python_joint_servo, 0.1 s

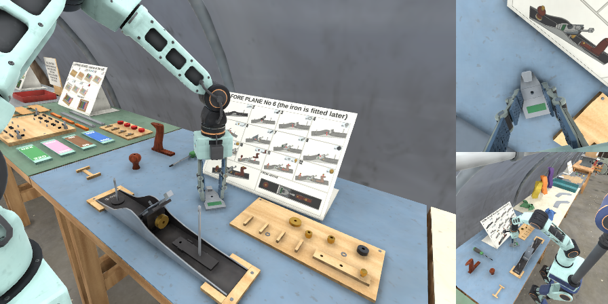R joints -35 45 -45 105 43 48 95, 515 10 23, 0 1 -100, 80 -60 0, 42. Torso joints 309. Base. Camera 43 -379 423, 74 53 -41, 59 -80 4
arm.servo_j([-0.604, 0.794, -0.783, 1.837, 0.753, 0.836, 1.649])
arm.gripper.move(0.042)
torso.move(0.309)
base.move(0.000, 0.000, 0.000)

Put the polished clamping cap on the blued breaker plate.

arm.gripper.move(0.004)
